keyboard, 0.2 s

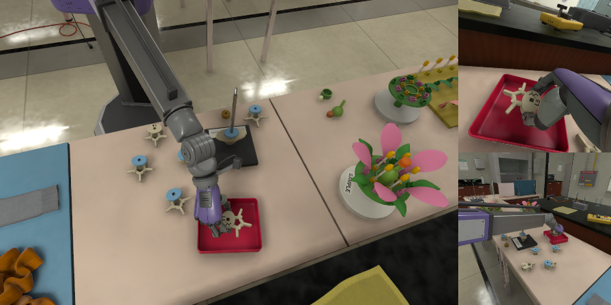R 33 716 207, 40 91 -6, -15 0 -99, 42, tips 15 15 122, 24 73 123, 7 72 123, -8 29 64, -17 31 56. Base. Camera 1551, 5 86 51, 100 -6 0

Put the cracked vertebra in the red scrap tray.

> a1 f15 x15
